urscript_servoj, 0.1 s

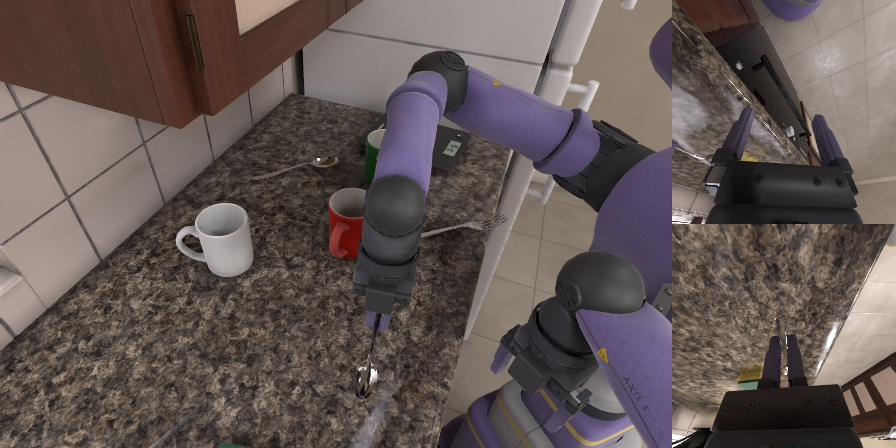R joints -57 141 64 101 109 -73 1, 388 -116 77, 6 8 -100, -81 58 -1, 7. L joints 95 28 -76 125 95 -102 108, 276 35 82, 4 1 -100, -18 98 0, 68. Torso joints 339. Camera 564 167 548, -28 -68 -68, -93 37 1
servoj([-0.9943, 2.4609, 1.1095, 1.7692, 1.8987, -1.2668, 0.0233]) # right
rq_move(228) # right
servoj([1.6602, 0.4876, -1.3312, 2.1854, 1.6583, -1.7815, 1.8771]) # left
rq_move(0) # left
set_torso([0.339])

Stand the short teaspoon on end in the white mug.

servoj([-0.9849, 2.4783, 1.1087, 1.6772, 1.9269, -1.3727, -0.1929]) # right
rq_move(255) # right
